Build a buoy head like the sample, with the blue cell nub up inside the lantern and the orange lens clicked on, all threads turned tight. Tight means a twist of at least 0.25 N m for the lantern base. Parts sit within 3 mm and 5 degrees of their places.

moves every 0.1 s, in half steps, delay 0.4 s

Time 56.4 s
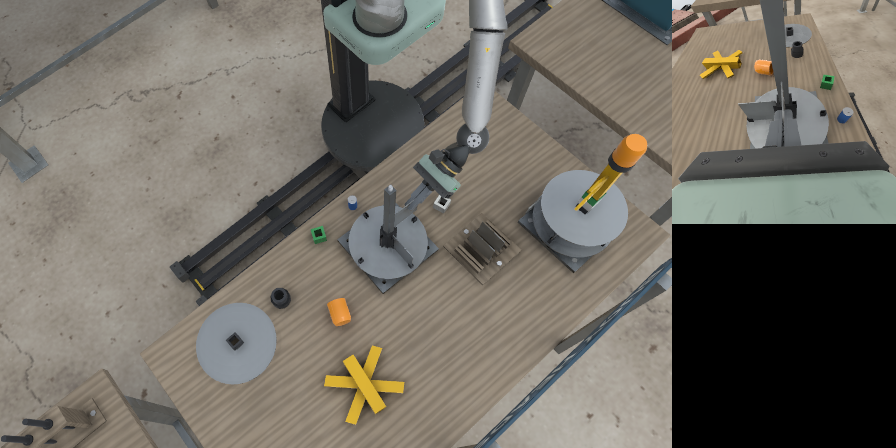C567 R523830400435556448438500579001e565740501

R502528500
R500522500
R500514500
R500508500500500500518
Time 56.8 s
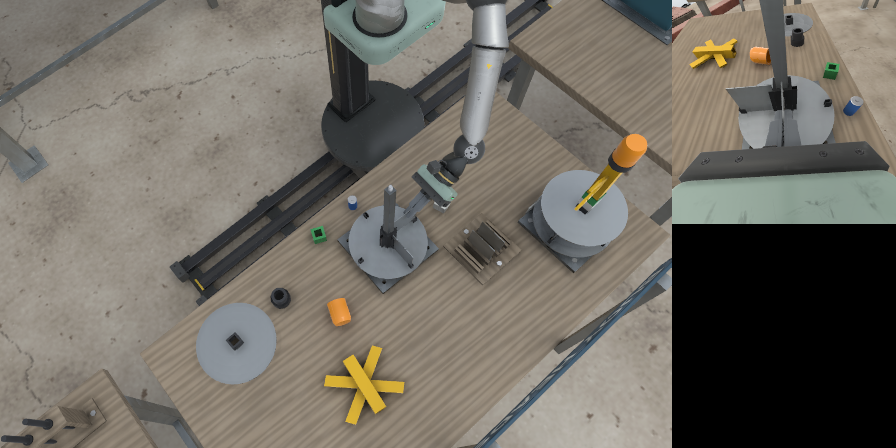C567 R523842400435556448438500579001e568748498

R500504502
hold
hold
hold
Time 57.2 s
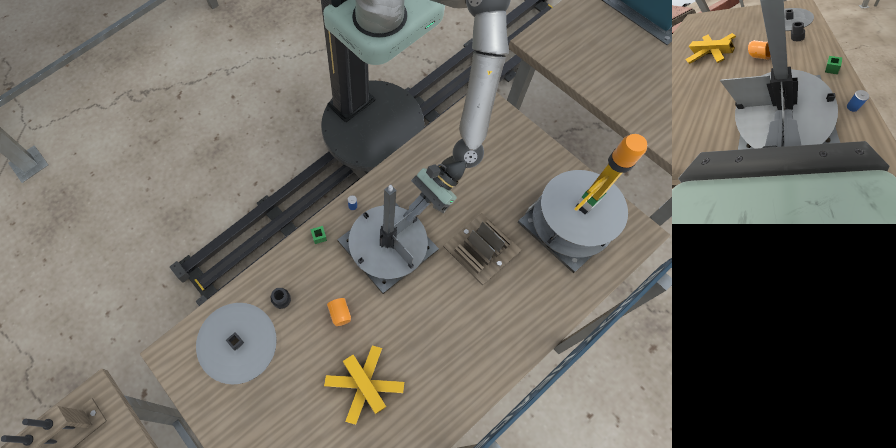C567 R523846400435556448438500579001e569752497

hold
hold
hold
R518460512500498500500
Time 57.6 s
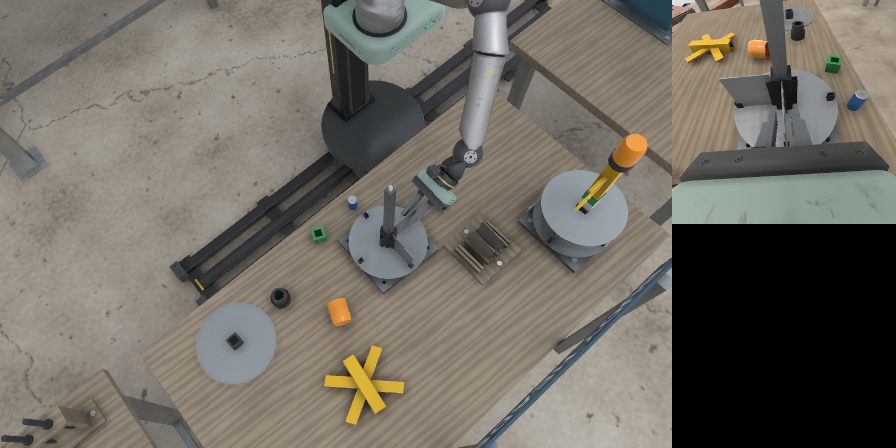C567 R523846400435556448438500579019e570752497

R535420521500494500500
R538402513500484500500
R531404494502474500500
R536406481504468497500
R543408476504464497500
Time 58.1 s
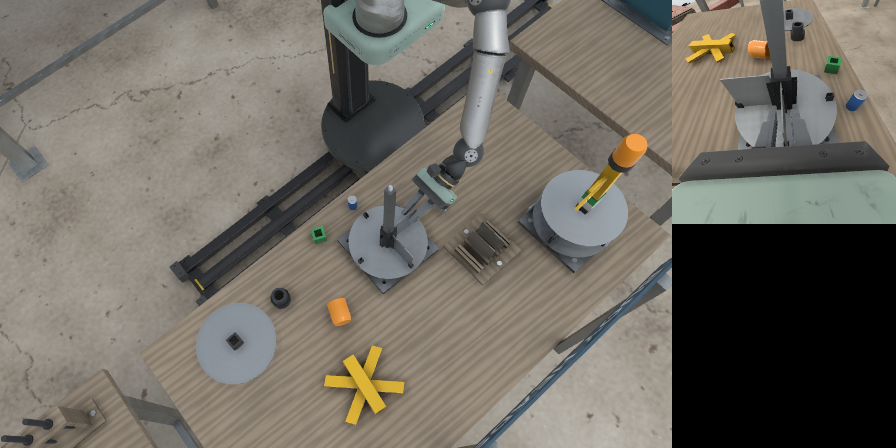C567 R524843401435556448438500578019e570749498

R548410471504464497500
R550410471504464497500
R552412470504464497500
R553414472504464497500
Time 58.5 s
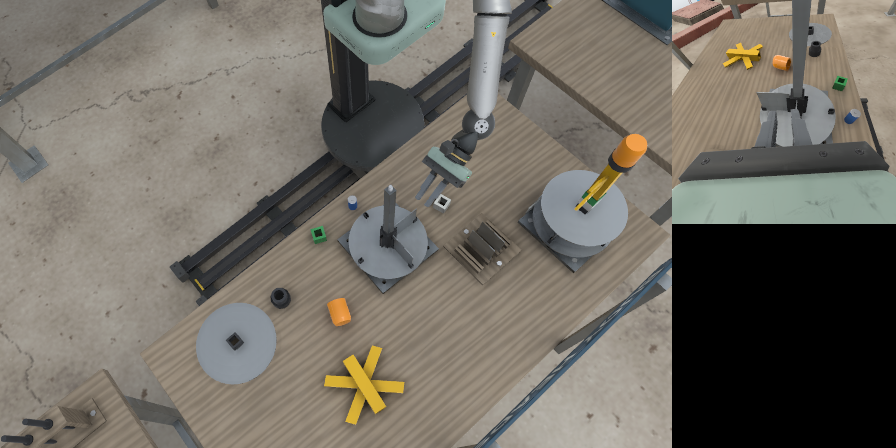C567 R533822401446557438425500566019e565732508

R551424475504464497500
R547440475504464499500
R542468480502464500500
R536496485500464500500
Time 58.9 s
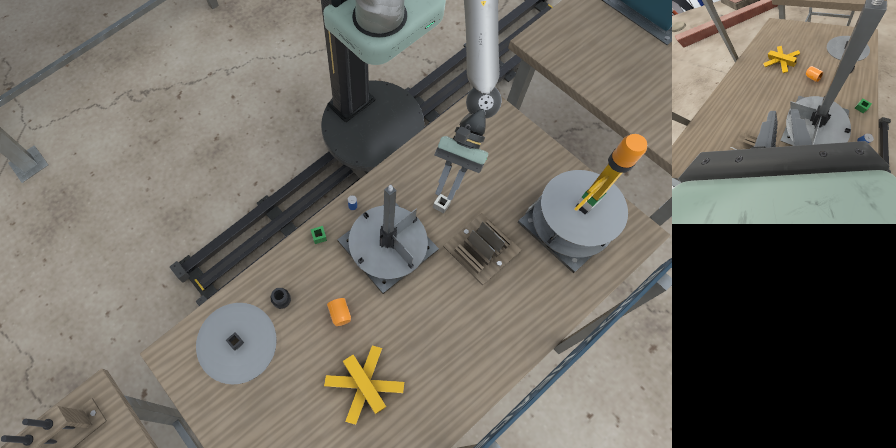C567 R544802394466560427409500542019e553719513

R533522487500464500500
R527542490498464498500
R523560495498464498500
R522574499498462500500
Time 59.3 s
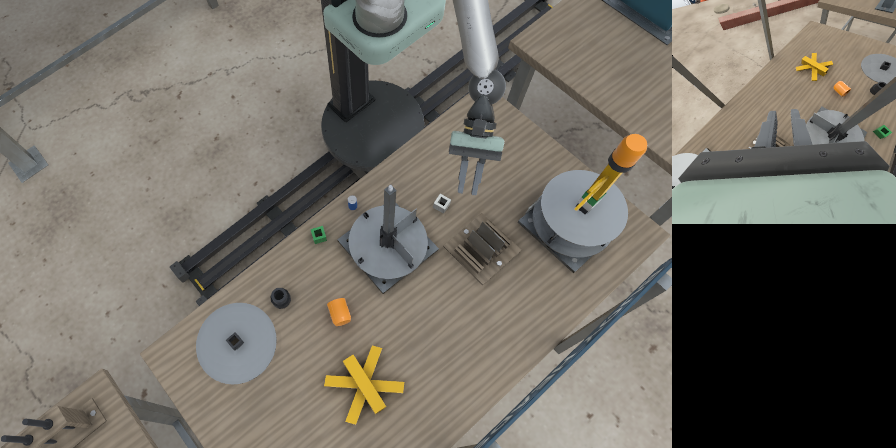C567 R554789389487562422401500516019e541713514

R516588500498464498500e555546474
R516592502498464498500
R514598500496464499500
R512602502496464499500
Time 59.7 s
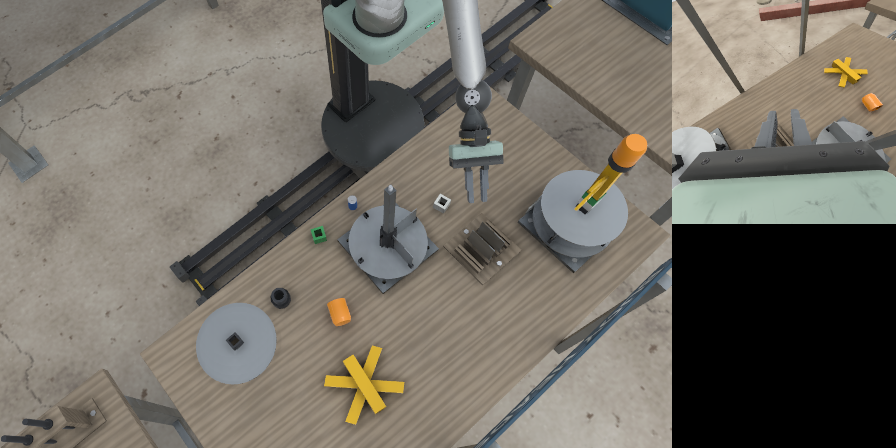C567 R561797387509561421401500488019e540715510

R513606504495464497500
R511600505495464497500
R511584505498470498500
R508560503498478498500
